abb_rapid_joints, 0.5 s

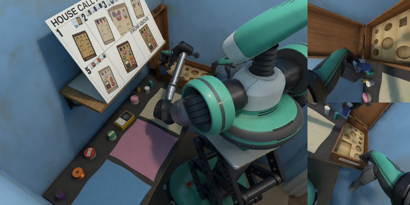R joints 0 32 -4 144 31 -89 12, 379 -181 114, -1 0 -100, 94 34 -1, 96, tips 15 -12 123, 21 106 124, 4 106 125, -13 107 122, -28 104 102. L joints 44 8 -40 101 -9 -100 13, 559 93 140, 7 46 -88, -98 18 1, 17, tips 15 -24 124, 15 -68 125, 6 -45 63, -10 -42 56, -22 -42 51. Torso joints 234. Base. Camera -273 527 912, 60 -26 -76, -42 -91 -3
T_ROB_R: MoveAbsJ [-0.3,32.5,-4.0,143.7,30.6,-88.8,11.9], vmax, fine, tool0;
T_ROB_R: g_MoveTo 96.0;
T_ROB_R: Set_thumb [15.0,-12.1,123.1];
T_ROB_R: Set_index [21.1,105.7,124.2];
T_ROB_R: Set_middle [3.9,106.3,125.3];
T_ROB_R: Set_ring [-12.5,106.7,121.6];
T_ROB_R: Set_little [-28.1,104.4,102.2];
T_ROB_L: MoveAbsJ [44.2,8.5,-39.5,100.6,-9.0,-100.2,13.4], vmax, fine, tool0;
T_ROB_L: g_MoveTo 17.1;
T_ROB_L: Set_thumb [15.3,-24.1,123.7];
T_ROB_L: Set_index [15.1,-67.6,125.1];
T_ROB_L: Set_middle [6.4,-44.8,63.2];
T_ROB_L: Set_ring [-10.3,-42.3,56.1];
T_ROB_L: Set_little [-21.9,-41.5,50.7];
Set_torso [234.2];
Set_base [0.0,0.0,0.0];

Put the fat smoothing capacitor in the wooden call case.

T_ROB_R: Set_thumb [14.9,-12.0,123.1];
T_ROB_L: MoveAbsJ [51.6,1.0,-40.6,82.9,-9.4,-92.6,15.2], vmax, fine, tool0;
T_ROB_L: g_MoveTo 1.8;
T_ROB_L: Set_thumb [15.3,-43.1,118.7];
T_ROB_L: Set_index [18.6,-46.8,118.5];
T_ROB_L: Set_middle [6.4,-44.8,63.1];
T_ROB_L: Set_ring [-10.5,-42.5,55.8];
T_ROB_L: Set_little [-21.5,-41.5,50.7];
Set_base [0.2,-0.1,0.0];
